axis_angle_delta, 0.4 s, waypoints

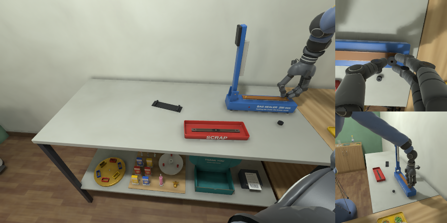R 498 -926 109, 1 0 -100, -51 -86 0, 13, tips 0 -20 176, 15 18 178, -15 13 178. Camera 130 -45 590, 69 -32 -65, -42 -91 -1

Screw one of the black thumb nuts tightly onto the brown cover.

position: 0.0 -0.1 -0.2; rotation: -0.74 -0.66 0.07 0.1; gripper: 0.0; thumb: 0.0 0.6 -0.2; index: 0.0 -0.4 -0.1; middle: 0.0 -0.5 -0.2
